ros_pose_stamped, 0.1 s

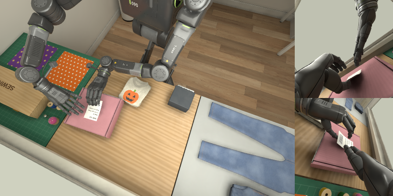R 587 -155 94, -1 -12 -99, 5 99 -12, 29, tips 55 104 74, 27 143 96, 4 153 102, -17 145 98, -40 123 85. L 525 -30 110, 72 25 -64, -61 -21 -76, 37, tips 15 -21 124, 21 -73 126, 4 -73 126, -12 -73 122, -28 -75 109. Base. Camera 571 352 779, -30 -21 -93, -54 84 -1
right_pose: {position: {x: 0.5868, y: -0.1552, z: 0.0939}, orientation: {x: -0.026, y: -0.998, z: 0.061, w: 0.002}}
right_gripper: {position: 0.0293}
right_thumb: {thumb_x: 0.0551, thumb_y: 0.1040, thumb_z: 0.0743}
right_index: {index_x: 0.0271, index_y: 0.1432, index_z: 0.0965}
right_middle: {middle_x: 0.0039, middle_y: 0.1534, middle_z: 0.1017}
right_ring: {ring_x: -0.0174, ring_y: 0.1448, ring_z: 0.0979}
right_little: {little_x: -0.0401, little_y: 0.1227, little_z: 0.0846}
left_pose: {position: {x: 0.5254, y: -0.0303, z: 0.1100}, orientation: {x: -0.738, y: 0.527, z: -0.243, w: 0.344}}
left_gripper: {position: 0.0370}
left_thumb: {thumb_x: 0.0147, thumb_y: -0.0208, thumb_z: 0.1244}
left_index: {index_x: 0.0213, index_y: -0.0725, index_z: 0.1256}
left_middle: {middle_x: 0.0037, middle_y: -0.0729, middle_z: 0.1256}
left_ring: {ring_x: -0.0122, ring_y: -0.0729, ring_z: 0.1216}
left_little: {little_x: -0.0277, little_y: -0.0750, little_z: 0.1091}
base: {forward: 0.0000, left: 0.0000, turn_left: 0.000}

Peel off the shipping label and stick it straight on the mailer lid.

right_pose: {position: {x: 0.5856, y: -0.1418, z: 0.0895}, orientation: {x: -0.026, y: -0.998, z: 0.061, w: 0.002}}
right_gripper: {position: 0.0290}
right_thumb: {thumb_x: 0.0555, thumb_y: 0.1040, thumb_z: 0.0742}
right_index: {index_x: 0.0269, index_y: 0.1435, index_z: 0.0967}
right_middle: {middle_x: 0.0038, middle_y: 0.1534, middle_z: 0.1018}
right_ring: {ring_x: -0.0175, ring_y: 0.1446, ring_z: 0.0971}
left_pose: {position: {x: 0.5256, y: -0.0303, z: 0.1101}, orientation: {x: -0.738, y: 0.527, z: -0.243, w: 0.344}}
left_gripper: {position: 0.0362}
left_thumb: {thumb_x: 0.0150, thumb_y: -0.0210, thumb_z: 0.1244}
left_index: {index_x: 0.0213, index_y: -0.0726, index_z: 0.1256}
left_middle: {middle_x: 0.0036, middle_y: -0.0730, middle_z: 0.1256}
left_little: {little_x: -0.0277, little_y: -0.0755, little_z: 0.1091}
base: {forward: 0.0002, left: 0.0000, turn_left: 0.000}
